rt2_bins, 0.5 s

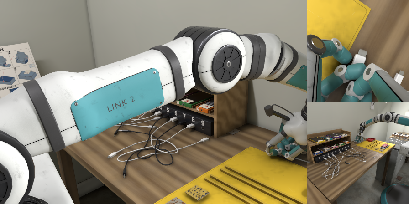R 770 110 -2, -10 45 -89, 96 -19 -21, 21, tips 0 -28 132, -21 7 91, 9 11 130, 13 0 116, 11 -10 115. Base. Camera 103 -381 459, 45 83 -34, 86 -50 -7

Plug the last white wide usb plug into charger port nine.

0 128 128 128 128 128 128 252 128 136 127 128 128 128 128 128 128 128 128 128 128 128 128 128 128 128
